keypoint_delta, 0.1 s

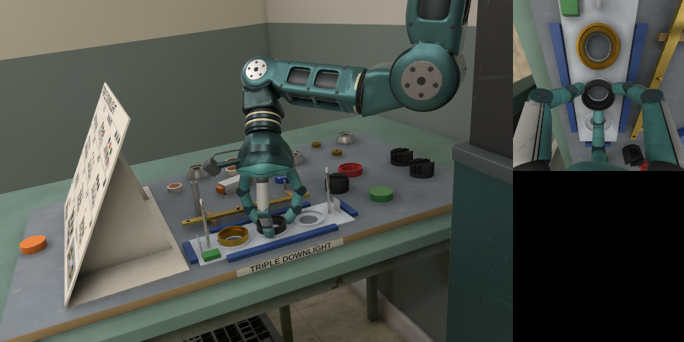R -15 361 694, -1 100 0, 16 1 99, 46, tips 0 -32 152, 27 16 152, -26 15 152. Base. Camera 1219, -4 36 93, 99 11 0

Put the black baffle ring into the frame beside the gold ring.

R500501500499500496500500504t500499500i501500500m499501500 B500500500
